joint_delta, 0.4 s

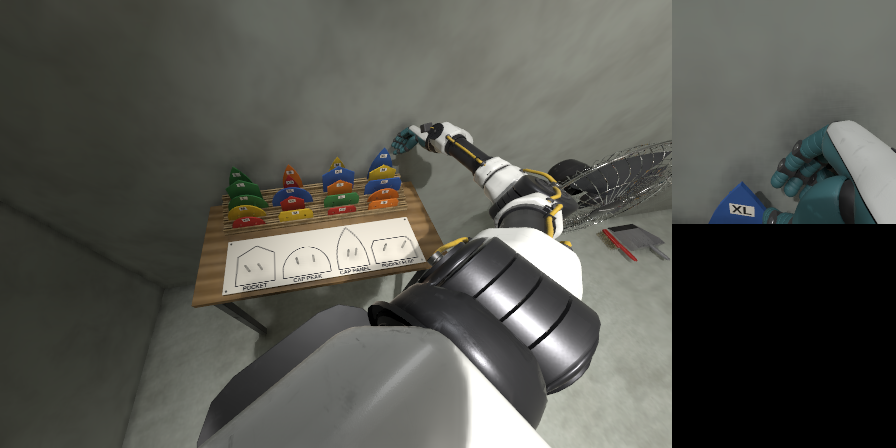R joints 2 68 69 100 -27 6, 482 -653 208, 51 35 -78, 77 -59 24, 17, tips 15 31 125, 21 63 125, 4 63 125, -12 64 122, -27 66 109. Torso joints 427. Base. Head -37 55. Camera 50 -51 727, 46 -34 -82, -60 -80 0

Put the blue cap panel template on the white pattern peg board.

R485508514499511515501t500500500i500500500m500500500l500500500 B500500500
